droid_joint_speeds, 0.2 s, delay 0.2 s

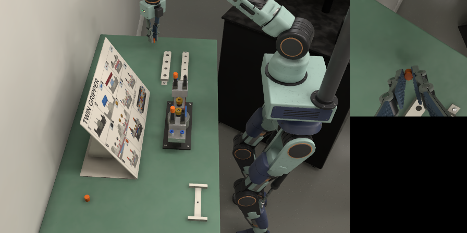R joints 20 58 -25 70 26 57 -5, 547 -348 56, 1 0 -100, -69 -72 -1, 15. Torso joints 418. Base. Camera 360 1154 1144, 4 -69 -73, -100 -7 1

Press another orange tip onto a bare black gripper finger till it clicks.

[-0.36, -0.56, -0.05, 0.70, -0.13, -0.14, 0.05, 0.94, 0.000, 0.000, 0.000, 0.00]
